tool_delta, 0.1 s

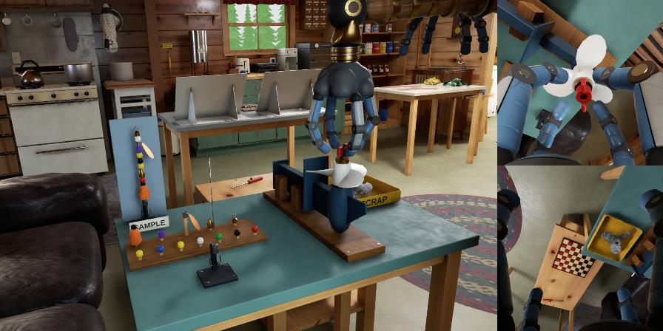R 535 16 1114, 0 100 0, -100 0 -1, 195, tips 0 -110 179, 109 0 179, 0 109 179, -109 0 179. L 201 212 845, 0 100 0, 98 0 21, 54, tips 0 37 179, 35 0 179, 0 -36 178, -39 0 178. Camera 439, -1 29 96, 100 3 0

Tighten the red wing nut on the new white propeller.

R500500500 L504500499500500500521t500510500i512500500m500489500r492500500
